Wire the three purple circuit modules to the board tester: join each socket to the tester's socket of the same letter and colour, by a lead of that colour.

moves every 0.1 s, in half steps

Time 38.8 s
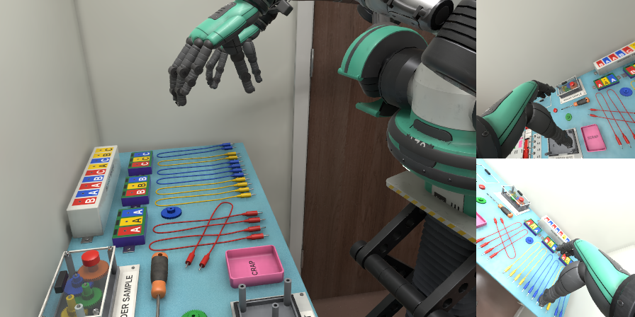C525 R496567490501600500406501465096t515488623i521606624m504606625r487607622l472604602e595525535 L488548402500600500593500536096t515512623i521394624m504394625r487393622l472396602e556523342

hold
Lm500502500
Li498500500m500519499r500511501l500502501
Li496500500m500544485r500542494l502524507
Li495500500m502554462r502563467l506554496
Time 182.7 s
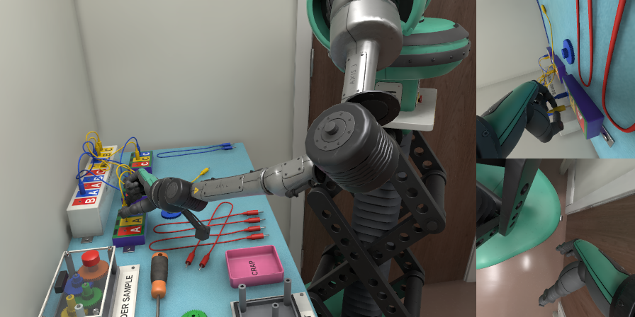C525 R614724530564573476436568535096t515488623i521606624m504606625r487607622l472604602e611589542 L431621435410543505497505400002t518467606i519445608m507456565r490458559l478459553e534560368

hold
hold
hold
hold
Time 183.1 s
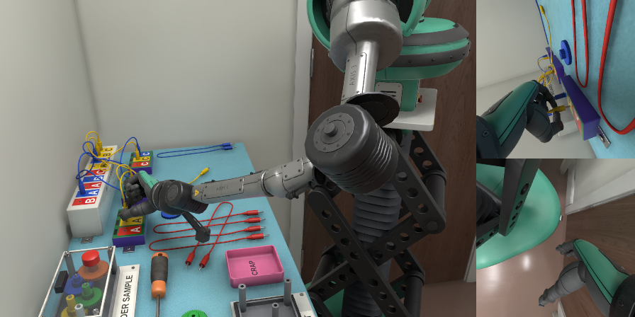C525 R614724531564573476436568535096t515488623i521606624m504606625r487607622l472604602e611589542 L431622435410543505497505400001t518467606i519445608m507456565r490458559l478459553e534560368

hold
L500506498t500496498i501506497m500500501
L500514498t501492496i502510495
L500518498t501489494i502512493m500499499r499499499l500500499
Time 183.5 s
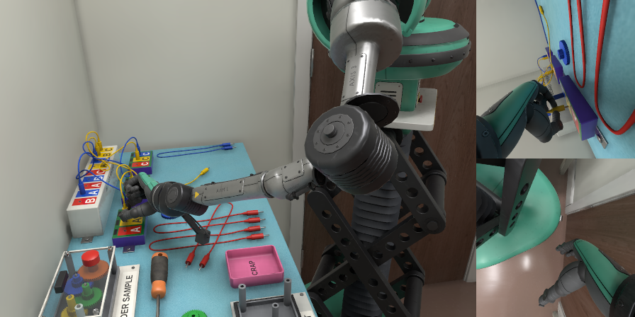C525 R614724531564573476436568535096t515488623i521606624m504606625r487607622l472604602e611589542 L431623435410542505497505400001t517466606i519445608m507456566r490458559l478459553e534561369

L500522496t502487493i503514491m500499498r499499498
L500524496t502485491i502517489m500499498l500499498
L502528496t504483490i503519487m500500498r500499498
L502528496t505482489i504520485
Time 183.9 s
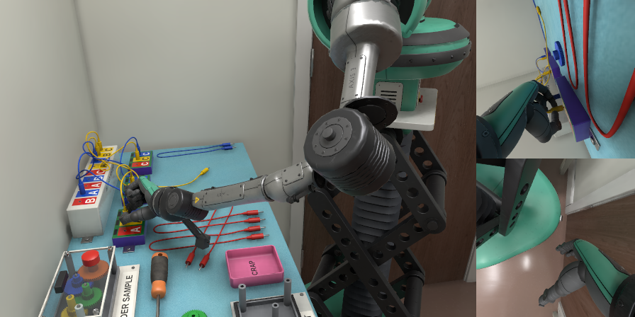C525 R614724531564573476436568535096t515488623i521606624m504606625r487607622l472604602e611589542 L431626435409542505497505400000t515465606i519445608m507455563r490457556l478458551e534562370

L502530496t506480487i505522483
L502526496
hold
Lt506480487
hold
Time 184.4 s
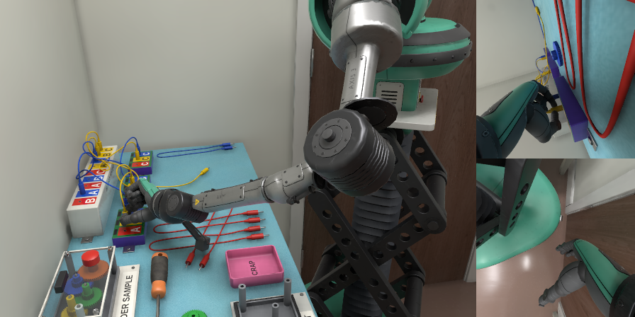C525 R614724530564573476436568535096t515488623i521606624m504606625r487607622l472604602e611589542 L430626435409542506496506400000t514464605i519445608m507455563r490457556l478458551e533563370

hold
L502516498
L502508498
L502502500
L502496500
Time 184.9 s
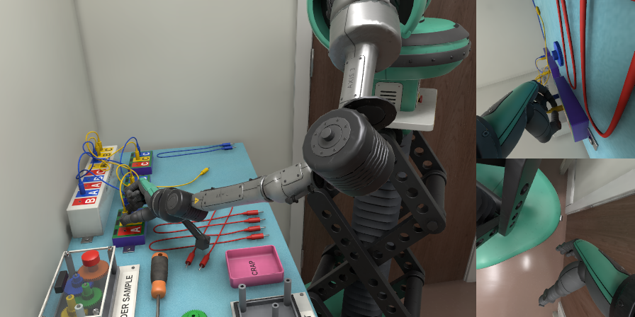C525 R614724531564573476436568535096t515488623i521606624m504606625r487607622l472604602e611589542 L431626435410543505497505400000t515465606i519445608m507455563r490457556l478458551e534562370

L502496500
hold
Lt504481487i505520484
Li505521484
Lt503484490i504517488
Lt501494497i501507497
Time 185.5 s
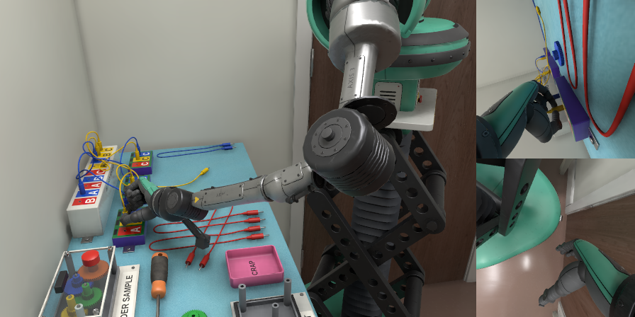C525 R614724531564573476436568535096t515488623i521606624m504606625r487607622l472604602e611589542 L431626435410543505497505400000t516465606i519445608m507455563r490457556l478458551e534562370

Lt500501500i500499500
Lt500502500
Lt500502500i500498500
Lt500502499i500498499
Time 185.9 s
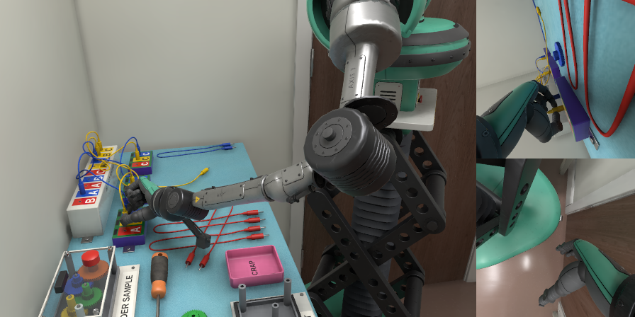C525 R614724531564573476436568535096t515488623i521606624m504606625r487607622l472604602e611589542 L431625435410543505497505400003t516467606i518443609m507455563r490457556l478458551e534562370

Lt500505500i499493499m500500502r500501501l500501501
Lt501505500i499493499m500501506r500500503l500500503
Lt501501500r500501504l500501504
Lm500500506r500503505l501503504
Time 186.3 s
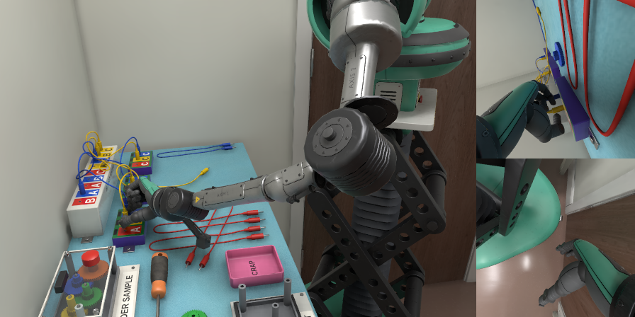C525 R614724530564573476436568535096t515488623i521606624m504606625r487607622l472604602e611589542 L431625435410543505497505400010t517472606i518437607m507456568r490458559l478459554e534562369

L502498502t501498500i500498500m500500505r500503504l501502505
L512490501500498498500m499500504r500502504
L526478502502498496500m499500503r500500502
L538460508507492486500i500501500r500500502l500500502
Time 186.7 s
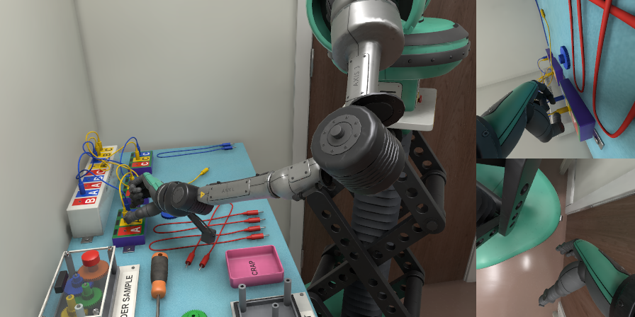C525 R614724531564573476436568535096t515488623i521606624m504606625r487607622l472604602e611589542 L435622435411545504498506400009t517470606i518435607m506456574r490461564l478461559e536561368

L541446519514486477500m500500501
L540438533518482469500r500499502
L539438549520480463500i500501500l501500500e520498495
L538444565523476459500e517524513
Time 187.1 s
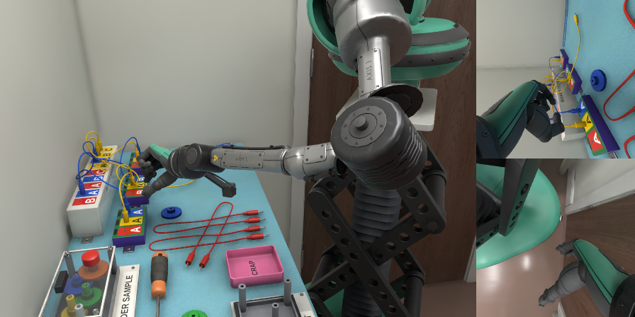C525 R614724530564573476436568535096t515488623i521606624m504606625r487607622l472604602e611589542 L444611443424565500515518403009t518470606i518436608m506456574r490460566l479461560e541557365

L539452575523476457500e514546531
L539460581523476457500e507562547
L539472585525476456500e500570562
L536486587525474456500e495574574
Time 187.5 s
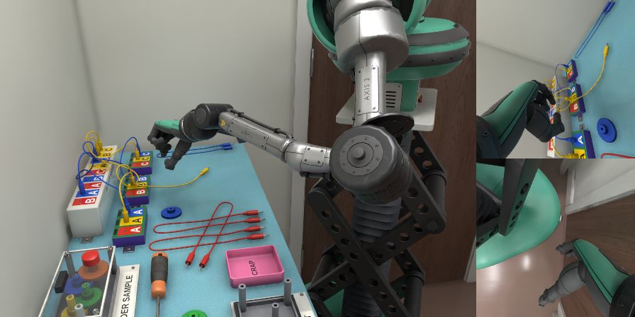C525 R614724531564573476436568536096t515488623i521606624m504606625r487607622l472604602e611589542 L453604461448585502539526412009t518470606i518436608m506456574r490460566l479461560e543569374

L536492589525474458500e494570584
L536504589525476458500e496564590
L536512589525476456500
L534522586523476455500
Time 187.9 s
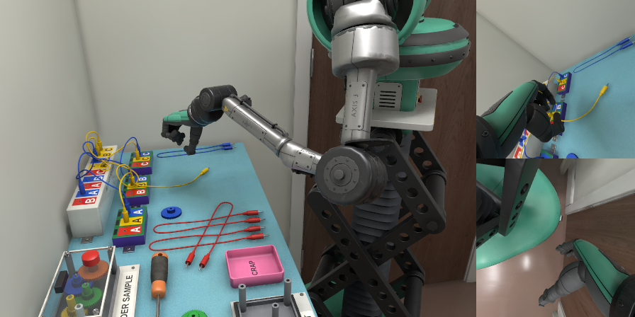C525 R614724531564573476436568535096t515488623i521606624m504606625r487607622l472604602e611589542 L460605477472596510560525424009t518470606i518436608m506456574r490460566l479461560e543583392

L533532582523476457500
L531544576525476458500
L527556570525476458500
L522564560523478459500e507512545
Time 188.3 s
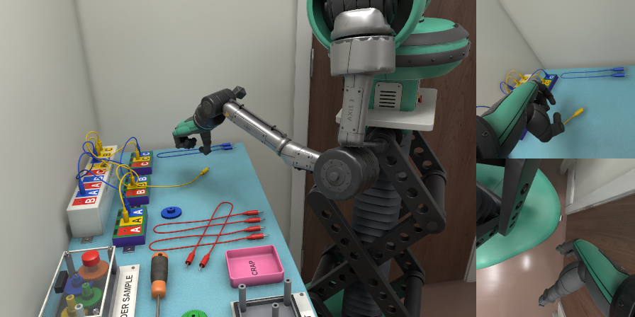C525 R614724531564573476436568535096t515488623i521606624m504606625r487607622l472604602e611589542 L469616496503596526580513442009t518470606i518436608m506456574r490460566l479461560e546590410

L517568545520480463500e498504524
L510562527518482469500e494500506
L505554514514486477500e492498495
L502542504509490485500e492498493
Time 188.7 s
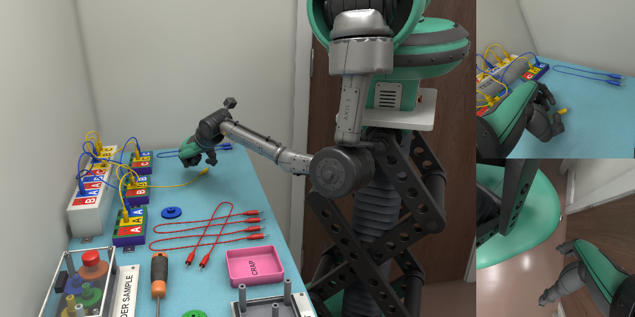C525 R614724530564573476436568535096t515488623i521606624m504606625r487607622l472604602e611589542 L471628502519590538588501452009t518470606i518436608m506456574r490460566l479461560e544590412

L500530500505494492500e498500498
L500516500502498496500e502500500
hold
hold
hold
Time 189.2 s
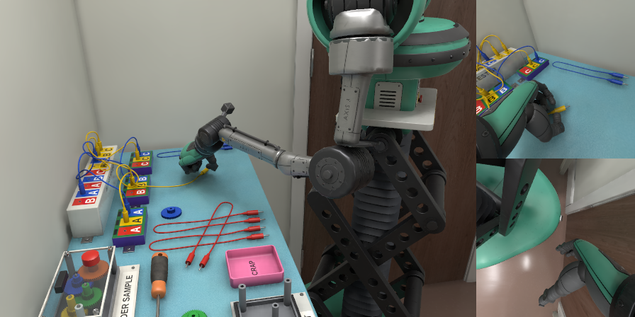C525 R614724531564573476436568535096t515488623i521606624m504606625r487607622l472604602e611589542 L471631502521589540589500454009t518470606i518436608m506456574r490460566l479461560e544590412

hold
L496506502
L494514504
L494522506
L496526506
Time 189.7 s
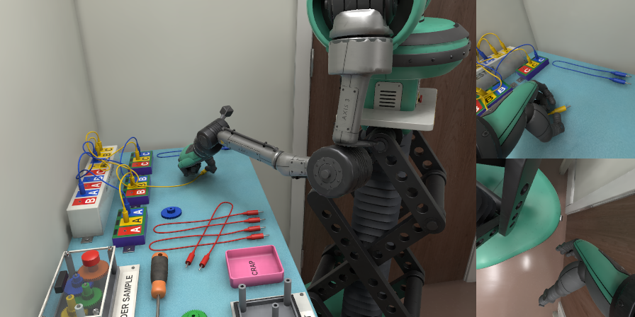C525 R614724530564573476436568535096t515488623i521606624m504606625r487607622l472604602e611589542 L470633503521589540589500454009t518470606i518436608m506456574r490460566l479461560e543590413

L498522502
L500514500
L500506500
hold
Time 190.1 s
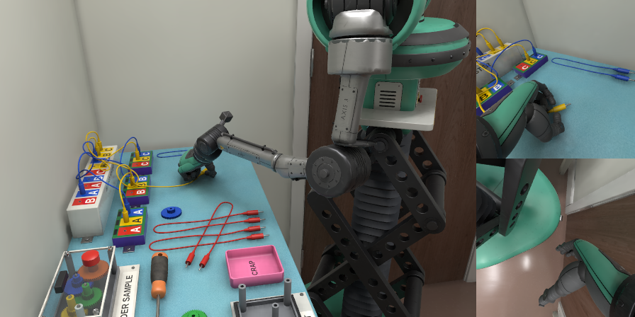C525 R614724531564573476436568535096t515488623i521606624m504606625r487607622l472604602e611589542 L470637503521589540589500454008t518470606i518436607m506456574r490460566l479461560e543590414

L500502500
hold
Lt500498500i500502500
Lt500496500i500505500
hold
Lt500497500i501504500
Li501504500
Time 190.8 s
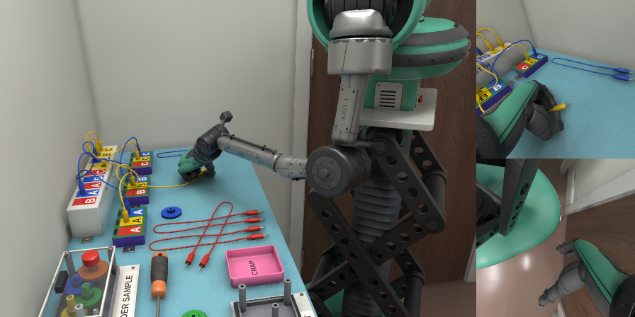C525 R614724531564573476436568535096t515488623i521606624m504606625r487607622l472604602e611589542 L470637503521589540589500454003t518466606i518440607m506456574r490460566l479461560e543590414

Lt499498500i500504500
Lt500502500i499500500
Lt500499499i500502499m500500498r500500498l500500499
Lt500496497i501504497m500500497r500500497l500500497
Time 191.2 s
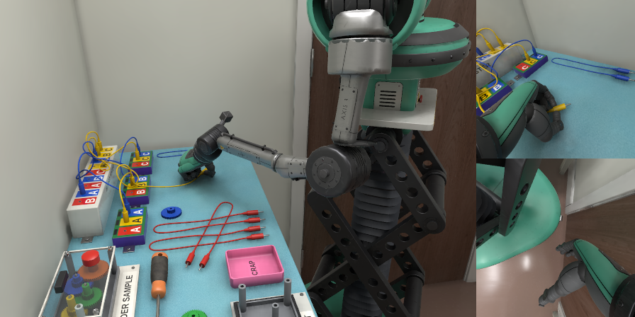C525 R614724531564573476436568535096t515488623i521606624m504606625r487607622l472604602e611589542 L470637503521589540589500454002t518466606i518442607m506456574r490460566l479461560e543590414

Lt500494497i501505497m500500497r500500497l501500497
Lt500495498i501505498m500500497r500500497
Lt500498500i500503500m500500497r500500497l501499497
Lt500499500i500502500m500500497r500500497
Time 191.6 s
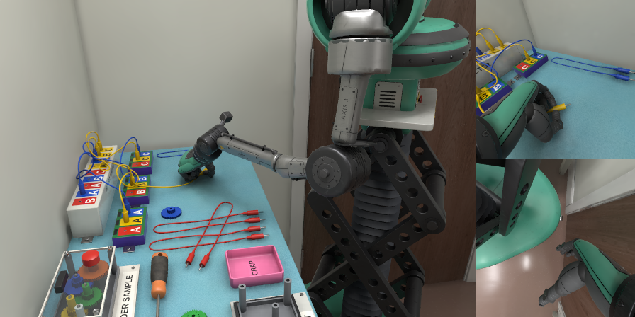C525 R614724531564573476436568535096t515488623i521606624m504606625r487607622l472604602e611589542 L470637503521589540589500454000t518465605i519443607m506456569r490460562l479461556e543590414

Lt500498500m500500497r500500497l500500498
Lt500497499i500503499m500500497r500499498l500500498
Lt501495498i501504498m500500497r500499498
Lt501493497i501506497l500499498
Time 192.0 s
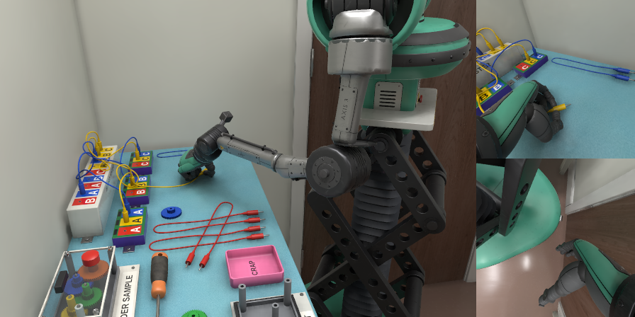C525 R614724531564573476436568535096t515488623i521606624m504606625r487607622l472604602e611589542 L470637503521589540589500454001t518465606i519443607m506456566r490459559l479460553e543590414

Lt501492496i501507496m500499498r499499498
Lt501496498i501505498m500499498
Lt500497499i500503499l500499499
Lt500498499r500499499
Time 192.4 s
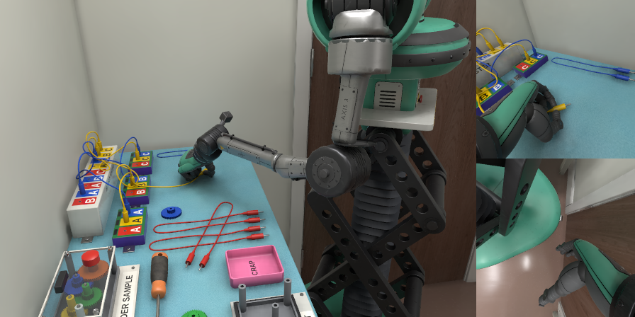C525 R614724531564573476436568535096t515488623i521606624m504606625r487607622l472604602e611589542 L470637503521589540589500454001t518465605i519443607m506455563r490458557l478459552e543590414

Lt500496499
L500500500t501495498i501505498r500499499
L500490500500502502500t501494497i501506497
L500476500498502504500i501505498
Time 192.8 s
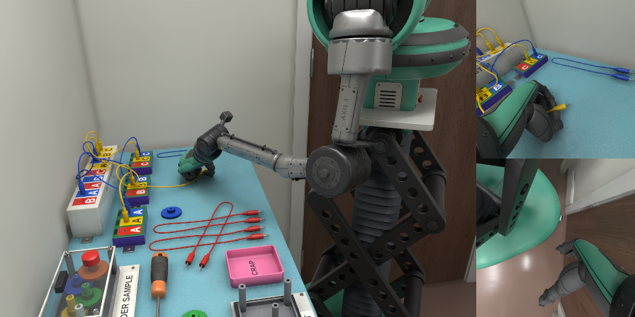C525 R614724531564573476436568535096t515488623i521606624m504606625r487607622l472604602e611589542 L470637503521589540589500454001t518465606i519443607m506455563r490457556l478458551e543590414

L498458500495504510500t500497499i500502499
L494446500491510517500
L486432497486516525500
L478422495482518533500i501504498
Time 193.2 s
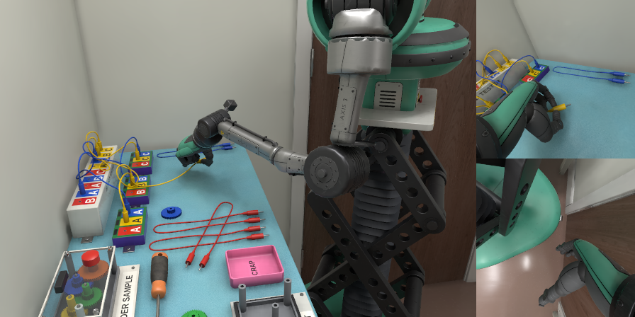C525 R614724531564573476436568535096t515488623i521606624m504606625r487607622l472604602e611589542 L468626502512594533585507447001t518465606i518443607m506455563r490457556l478458551e541589412

L468418492480520537500
L457418487477522541500t501496499
L445424484477524541500m500500501
L439432482477524541500
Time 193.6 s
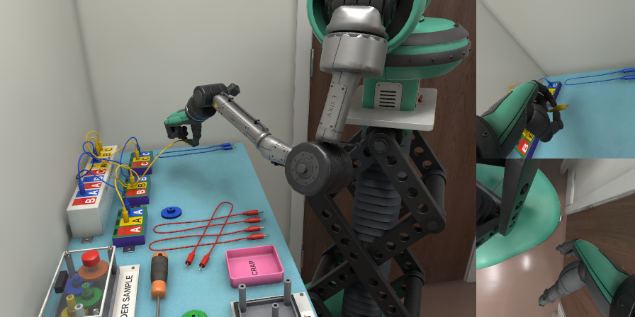C525 R614724531564573476436568535096t515488623i521606624m504606625r487607622l472604602e611589542 L459610499488598517571520433001t518465606i519443607m506455563r490457556l478458551e531586408

L431442479477524541500
L427450477477524541500t500495498i500504498
L421458475477524541500t500494497i500505498m500500499
L418464473477524543500i501506498
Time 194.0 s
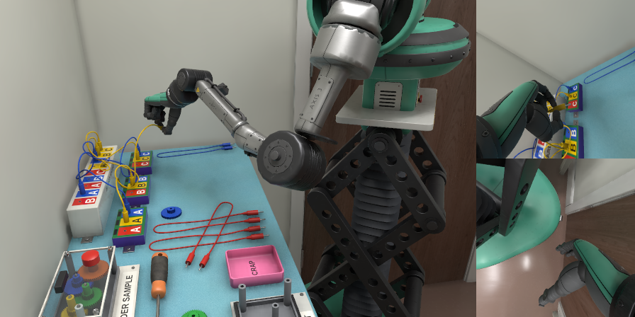C525 R614724531564573476436568535096t515488623i521606624m504606625r487607622l472604602e611589542 L442598494462592505551526418001t518465606i518443608m506455564r490457556l478458551e518580403

L416472472479524543500t501493497i502507497
L416480472479524541500t501492496i502508496
L414488472477522541500t501491495i501509495
L412496474477522543500
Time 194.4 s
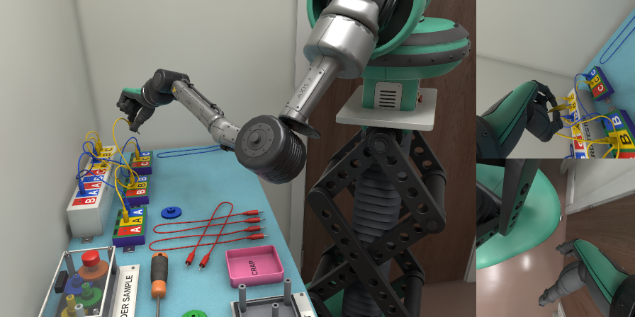C525 R614724531564573476436568535096t515488623i521606624m504606625r487607622l472604602e611589542 L426593489439579500531524408000t518465606i520443608m506455563r490457556l478458551e509572398

L412508474477524543500t501490495
L413520476479524541500i502509495
L427532479482522537500
L443544484482518533500
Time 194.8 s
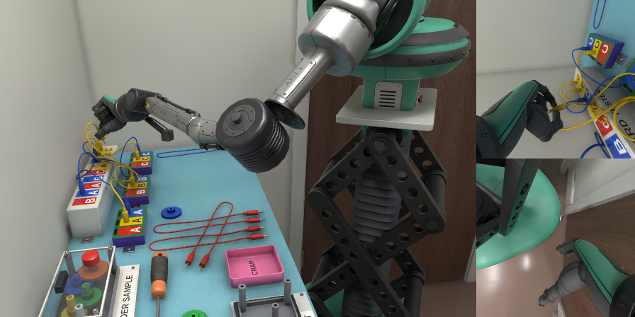C525 R614724531564573476436568535096t515488623i521606624m504606625r487607622l472604602e611589542 L405596483417555502507513401000t518464606i519443608m506455563r490457556l478458551e502565397

L467548490486514525500
L484544497491510517500t501492496i501508496
L496534500495506510500
L500524500498502504500t501495498i501505498
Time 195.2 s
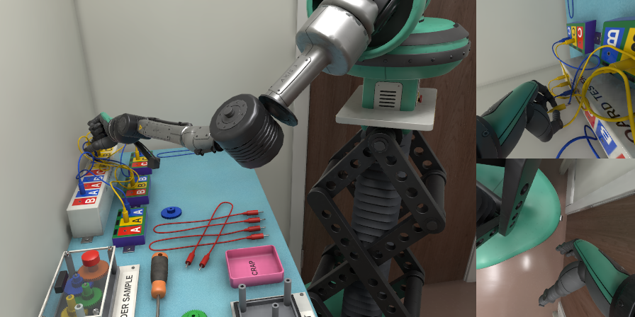C525 R614724531564573476436568535096t515488623i521606624m504606625r487607622l472604602e611589542 L399604482410543504498505400000t518464606i519444608m506455563r490457556l478458551e501565399

Lt501496498i501504498
L500504500
Lt500496498
hold
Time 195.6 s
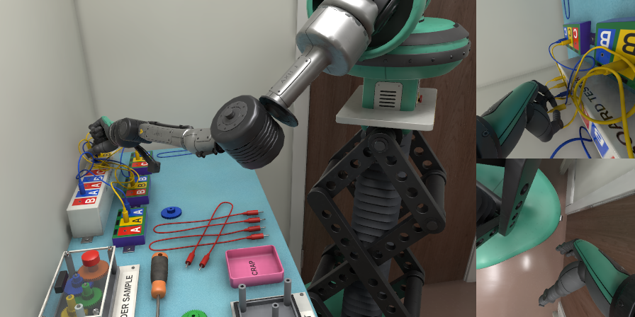C525 R614724531564573476436568535096t515488623i521606624m504606625r487607622l472604602e611589542 L399606482410543504498505400000t518465606i519443608m506455563r490457556l478458551e501565400

hold
L501498486
L502500474
L501508478
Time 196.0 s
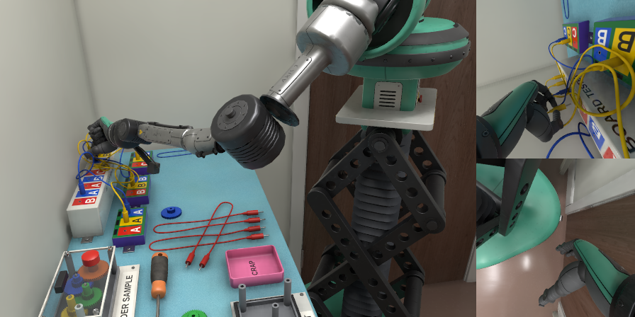C525 R614724531564573476436568535096t515488623i521606624m504606625r487607622l472604602e611589542 L399606479410543504498505400000t518465606i519443608m506455563r490457556l478458551e501564397

L501512492
L500510500
L500506504
L497502514
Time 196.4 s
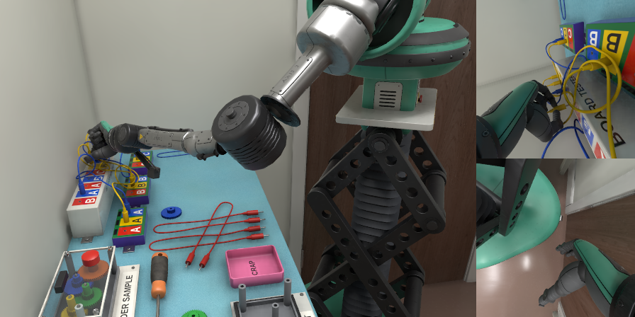C525 R614724531564573476436568535096t515488623i521606624m504606625r487607622l472604602e611589542 L400608478410543504498505400000t518465606i519443608m506455563r490457556l478458551e501565398

L497500522
L497500518
L499500508
hold
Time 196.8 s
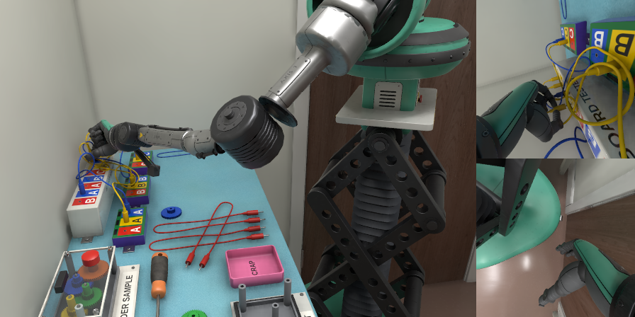C525 R614724531564573476436568535096t515488623i521606624m504606625r487607622l472604602e611589542 L399608481410543504498505400000t518465606i519443608m506455563r490457556l478458551e501566400

hold
hold
L500498500
L500496498
hold
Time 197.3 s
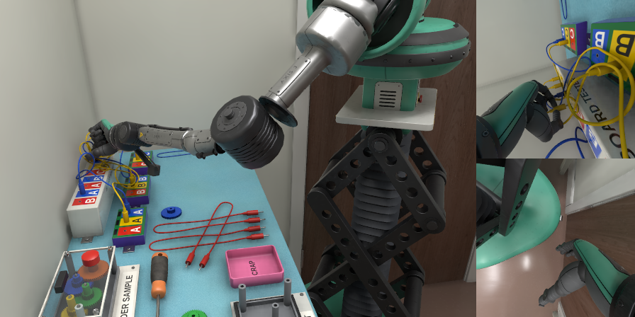C525 R614724531564573476436568535096t515488623i521606624m504606625r487607622l472604602e611589542 L399608481410543504498505400000t518465606i519443608m506455563r490457556l478458551e501565400

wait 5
L500498500
L500500500
L500504500
L500510500
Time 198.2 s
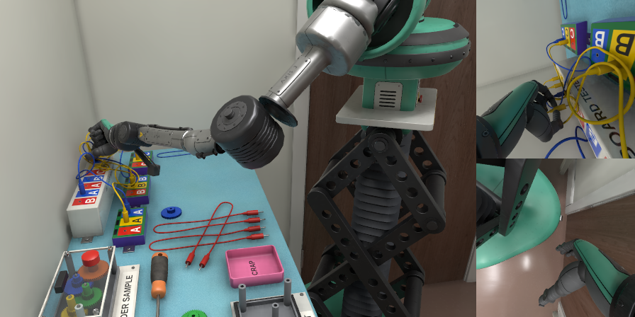C525 R614724531564573476436568535096t515488623i521606624m504606625r487607622l472604602e611589542 L399608481410543504498505400000t518465606i519443608m506455563r490457556l478458551e501565400

L502508502
hold
L500500500
hold
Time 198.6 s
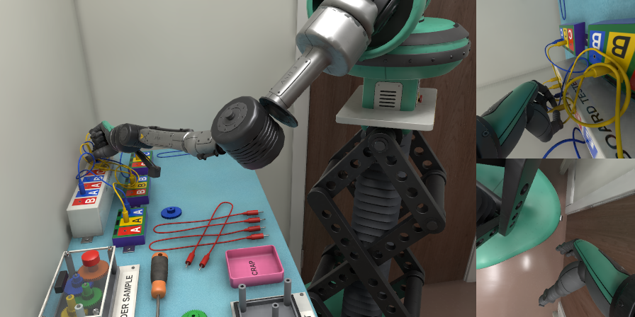C525 R614724531564573476436568535096t515488623i521606624m504606625r487607622l472604602e611589542 L399609481410543504498505400000t518465606i519443608m506455563r490457556l478458551e501566401

hold
hold
L500508500t500493497i501507496m500500501r500500501l500500501
L500514498t501489495i502511494
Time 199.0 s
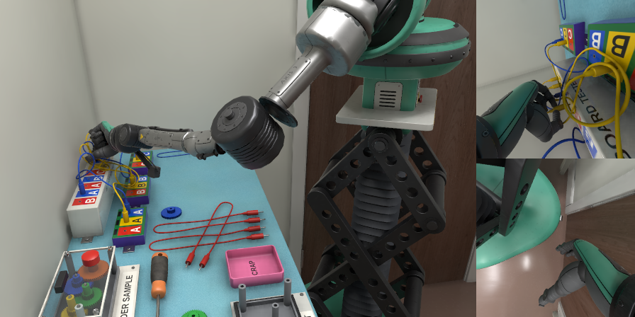C525 R614724531564573476436568535096t515488623i521606624m504606625r487607622l472604602e611589542 L399610481410543504498505400000t518465606i519443608m506455563r490457556l478458551e501566401

L502518498t501489494
L502522496t502486493i502513492r500500499l501500500
L500524496t502484491i502516490m500500499
L500528494t503482489i502518488r500499499l500500499
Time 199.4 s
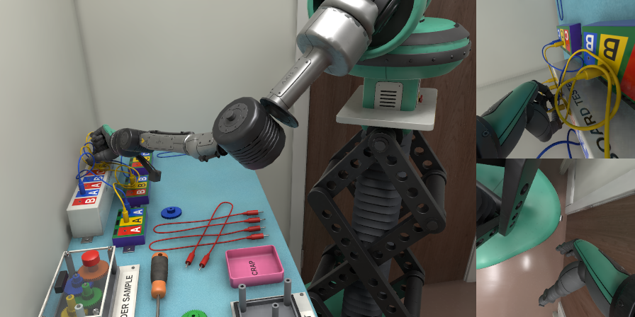C525 R614724531564573476436568535096t515488623i521606624m504606625r487607622l472604602e611589542 L399612481410542505497506400000t516464606i519443608m506455564r490458556l478458552e501567402

L500530494t504480487i504520486
L500532496t505478486i505521484
Lt505478485i505523483
hold
